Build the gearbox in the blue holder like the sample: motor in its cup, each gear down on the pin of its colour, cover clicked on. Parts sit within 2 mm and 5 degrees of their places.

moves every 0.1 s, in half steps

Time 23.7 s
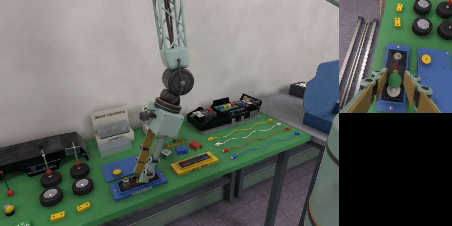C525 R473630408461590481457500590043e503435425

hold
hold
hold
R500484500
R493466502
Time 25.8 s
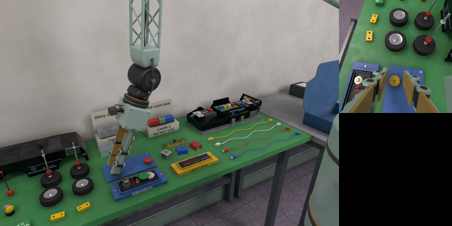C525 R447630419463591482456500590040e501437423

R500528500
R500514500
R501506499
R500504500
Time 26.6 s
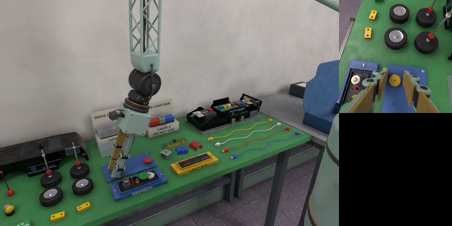C525 R447633419462591482456500590037e499441424

hold
hold
hold
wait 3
R500480500
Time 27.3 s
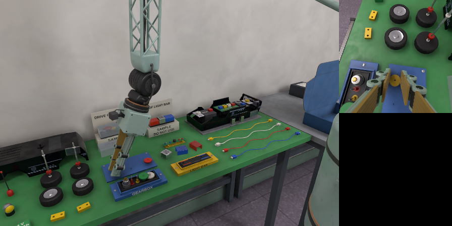C525 R447633419462591482456500590027e499441424

R506460497
R528444483
R548446468
R567464454
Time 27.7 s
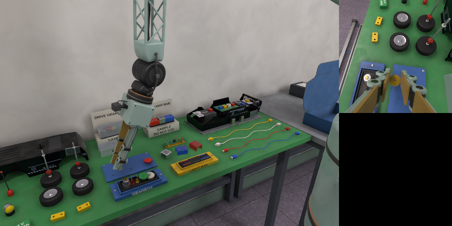C525 R450625417462591482457499590027e504430420

R577488446
R567502454
R550504465
R529504478
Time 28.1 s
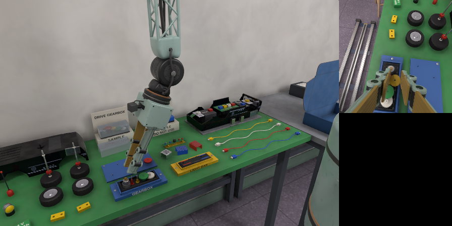C525 R466621407461591483457499590027e506427417

R514504488
hold
R501500499
hold
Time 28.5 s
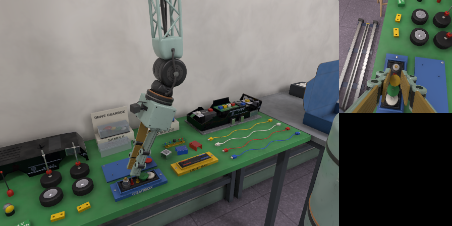C525 R468622405462591482456500590027e506427417

hold
R500504500
R500510500
R500520500
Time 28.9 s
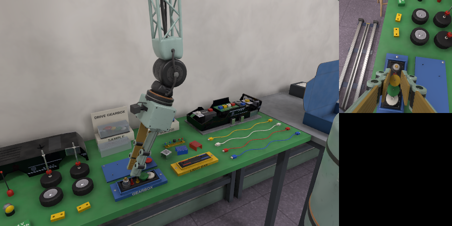C525 R468622405462591482456500590027e505428418

R500526500
R500524500
R499518501
R500510500
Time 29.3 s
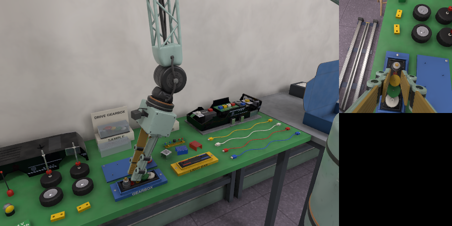C525 R468627405462591481456500590027e502433419

hold
R500502500
hold
R500502500500500500510
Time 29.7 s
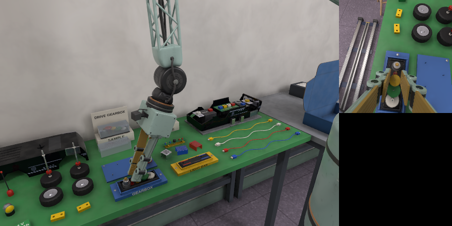C525 R468628405462591481456500590027e502433419

hold
hold
hold
hold
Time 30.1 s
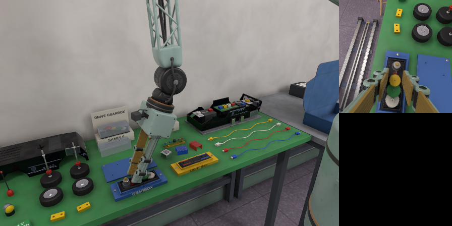C525 R468628405462591482456500590037e502433419

hold
R500482503501500499507
R502466510
R508468538
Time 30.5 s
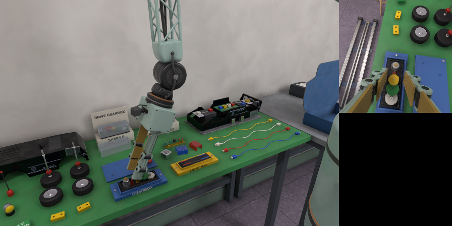C525 R468623407463591482456499590044e504429419

R514482572
R518494590
R520498592499500499500
R520506592501500499500
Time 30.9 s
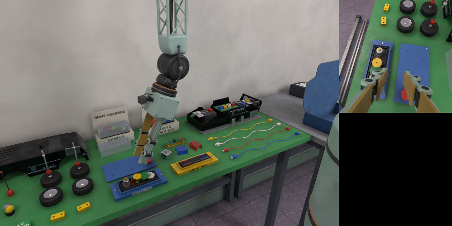C525 R472622426463591481456501590044e513428431

R518512585503500497500
R511522555
R503530525
R499524507
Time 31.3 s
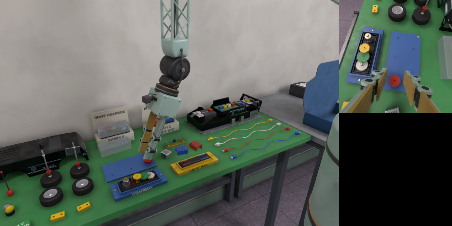C525 R474627436464591481456501590044e517432442

R500512500
hold
R499502499
hold
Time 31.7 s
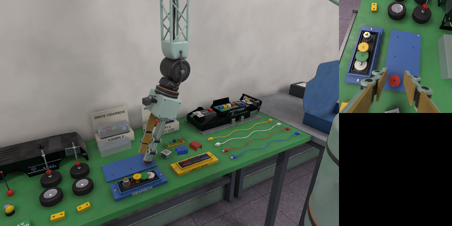C525 R474628436464592482456500590044e516433442

hold
R500514500
R500528500
R500528500
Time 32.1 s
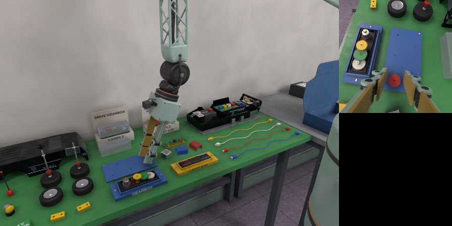C525 R474632436464592482456500590044e514436442

R501516499
R500506500
hold
hold
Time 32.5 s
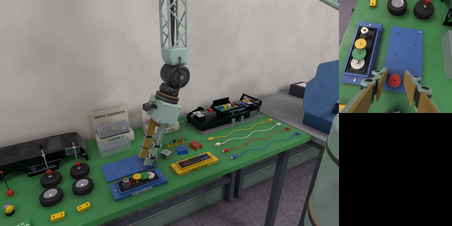C525 R474634436464592482456500590044e513438443

hold
R501500501500500500460
R500500500500500500460
R500500500500500500460
R500500500500500500460
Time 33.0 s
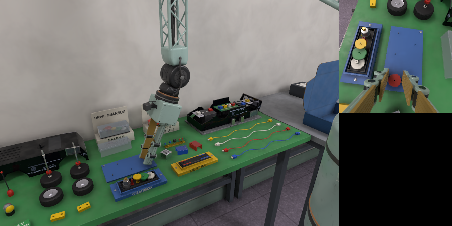C525 R474633436464592483456500590031e513438443

hold
hold
hold
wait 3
R500480500
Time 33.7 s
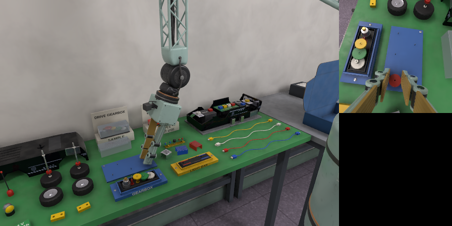C525 R474633436464592482456500590030e514438443

R499460496
R494440475
R484438451
R475456425
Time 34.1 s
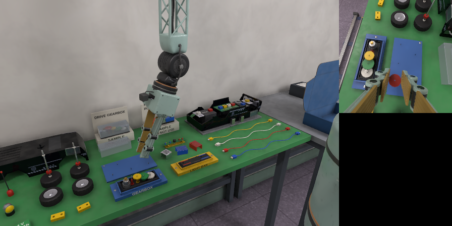C525 R472621429464592483457499590030e516428435

R470482410
R466498406
R470500407
R476500424
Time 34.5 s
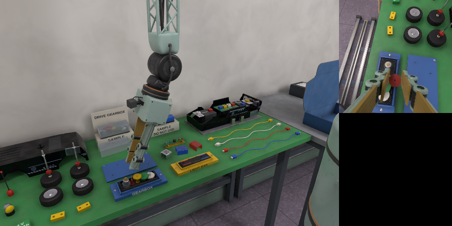C525 R465620409464592484457499590030e508424418

R482502447
R490502470
R496502485
hold
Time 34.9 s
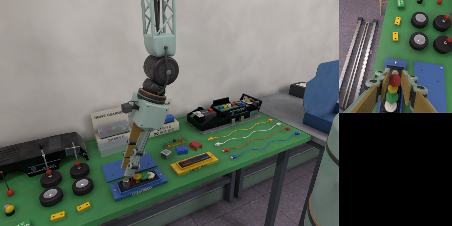C525 R463620403464592483456500590030e505425412

hold
hold
R500504500
R500508500
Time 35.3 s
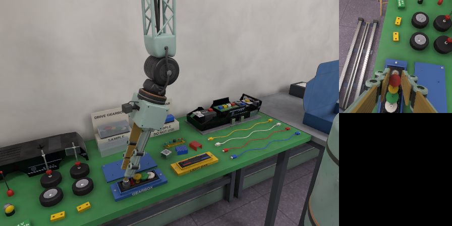C525 R463621403464592482456500590030e504425412

R499518499
R500524500
R499524501
R500520500
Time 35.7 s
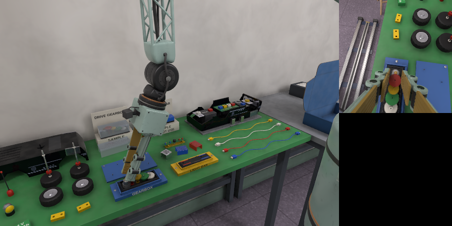C525 R463625403464592482456500590030e502429414

R500510500
hold
R500502500
hold
hold
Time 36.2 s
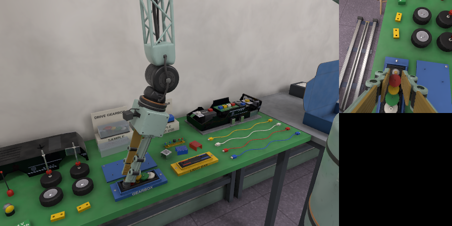C525 R463626403464592483456500590030e501431414

R500500500500500500510
hold
hold
hold
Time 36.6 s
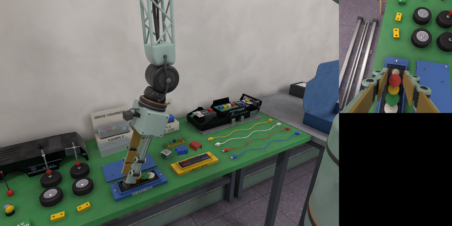C525 R463626403464592483456500590041e501431414

hold
hold
R497480503500498500500
R496460507503496500511
R492466523510484501500
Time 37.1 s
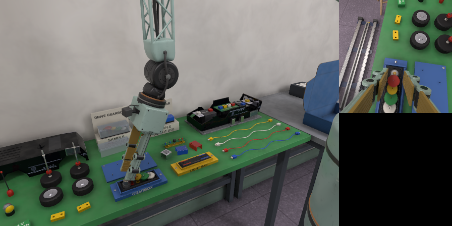C525 R463622403464592483455499589041e504427413

R482488538517472500524
R477500547518468498500
R478498546520468500536
R480498547521468498500
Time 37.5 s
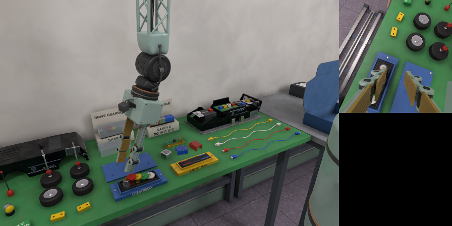C525 R459620412467594487436488576055e506425414

R477500547521470498533
R478500546521470498500
R478500546523470497517
R477498547523470497500
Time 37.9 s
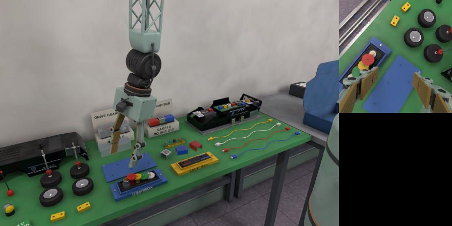C525 R454621423472596493420480556097e505425415

R478498546523468497515
R477496547523468497500
R475498546523470497515
R475496546524472495500
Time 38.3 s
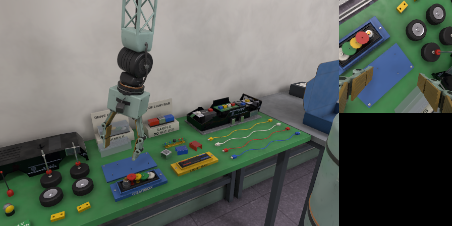C525 R450621432474597502408475531120e505427415

R475496546524470495516
R474494547523470494500
R474496547523470494515
R472496549524472493500
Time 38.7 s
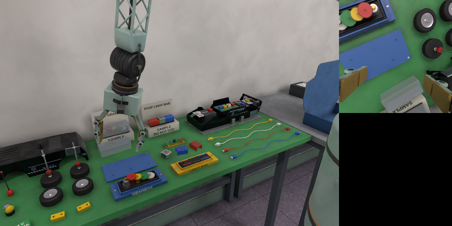C525 R446621442477597511403476505145e503428414

R474496547524472493500
R472494549524472493500
R474496547524472490500
R474496547524472490500
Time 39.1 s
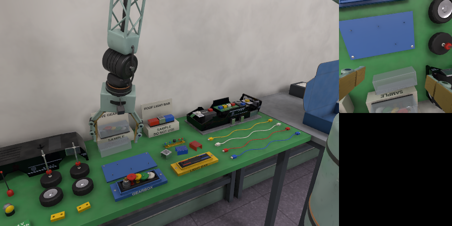C525 R441621452479595522403484480148e500431414

R475496546524472490500
R477498547524472490500
R478504543522472491500
R482522533517480494500
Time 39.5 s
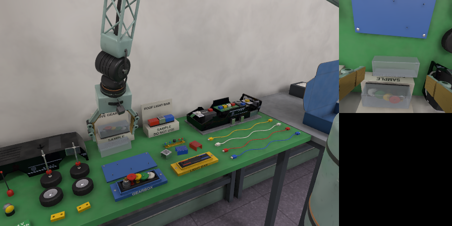C525 R437621461481593532410496457148e498435414

R489536520513488496500
R493534507
R496518501504500501500
hold
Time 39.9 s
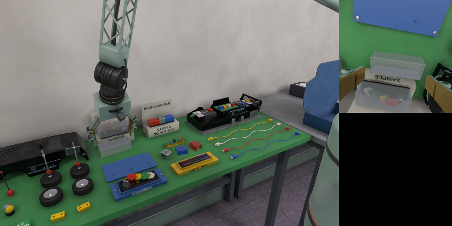C525 R435627464481591536412500452148e494441415

hold
hold
hold
R500518497
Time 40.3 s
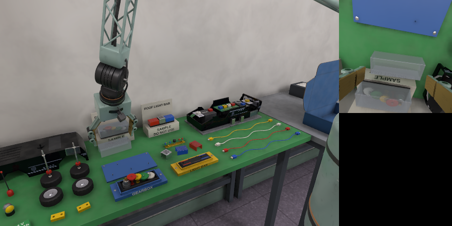C525 R435627464480591537412500453148e494441414

R501532496
R500538497
R500530500
R500522500
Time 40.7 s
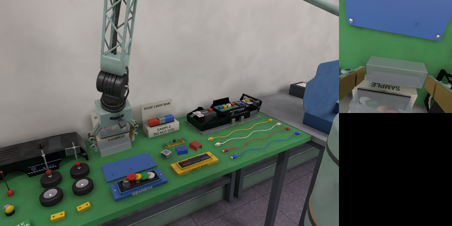C525 R435634464480591537412500453148e491447415

R499512501
R500502500
hold
hold
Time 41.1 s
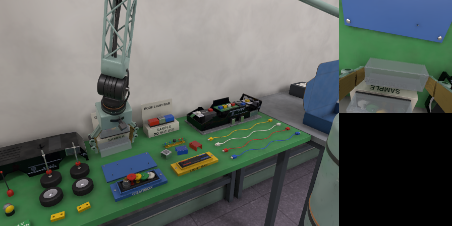C525 R435636464480591537412500453148e490448416

R500500500
R500500500500500500460
R500500500500500500460
R500500500500500500460
hold
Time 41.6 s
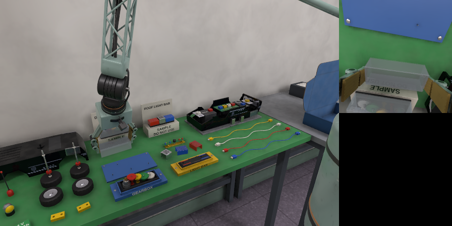C525 R435636464480591537412500453135e490448416

R500500500500500500460
R500500500500500500490
R500500500500500500490
R500500500500500500490
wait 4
R500480500
R501458499
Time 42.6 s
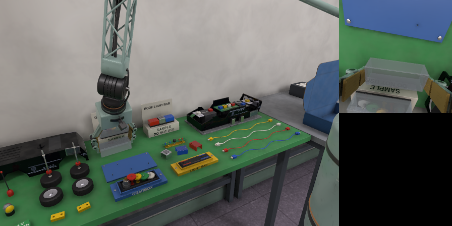C525 R435634464480591537412500453135e491447415

R510432484
R519426466
R536444440
R547474423500502497500
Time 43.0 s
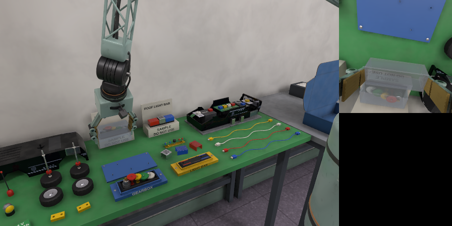C525 R439620456479591536412499452135e497434409

R551496413500504497500
R558502409500504497500
R555504409
R555504409
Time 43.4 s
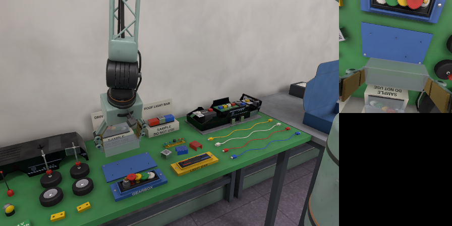C525 R450619438479590538411499454135e496428397

R557504410499504496500
R557504410
R554504410
R552502414497502497500
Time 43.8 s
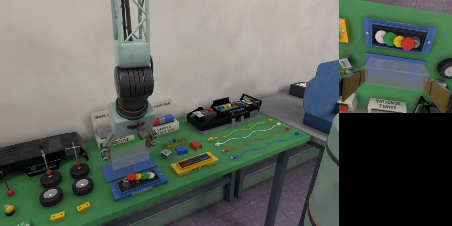C525 R461619418480590538411500455135e494426383

R543502430
R529504450
R518506473
R507506487
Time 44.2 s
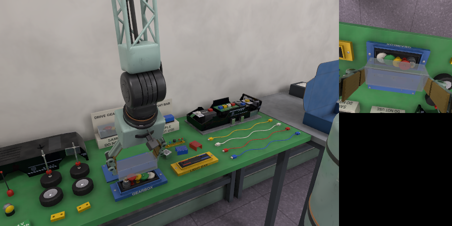C525 R468620407481591538410500456135e493425374

R503506497
hold
hold
hold
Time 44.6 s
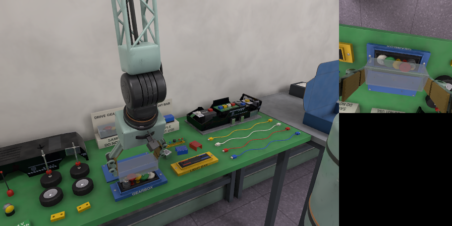C525 R469620406482591537410500456135e493426374

R499518499500502500500
R500538500
R500546500
R501538499
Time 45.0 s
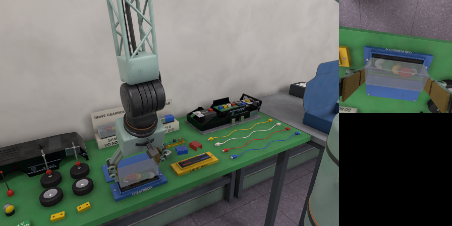C525 R469627406483591537410500457135e489432374

R500524500
R500514500
hold
R500500500
